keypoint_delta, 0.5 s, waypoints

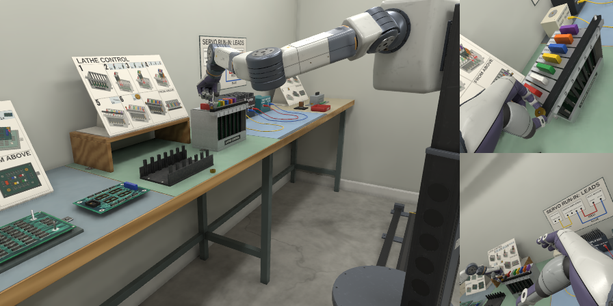R 505 -17 1576, -78 23 -58, -62 -32 72, 96, tips 15 -12 123, 21 106 124, 4 106 125, -13 107 122, -28 104 102. L -71 203 1296, 0 100 0, 45 0 -89, 5, tips 17 -33 124, 16 -60 125, 7 -45 62, -10 -43 56, -22 -42 51. Base. Camera 1216, 0 29 96, 100 1 0

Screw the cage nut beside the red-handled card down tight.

R500500500t500500500 L499500501496500502505500495t493469485i506533483m500500500r500500500l500500500 B500500500
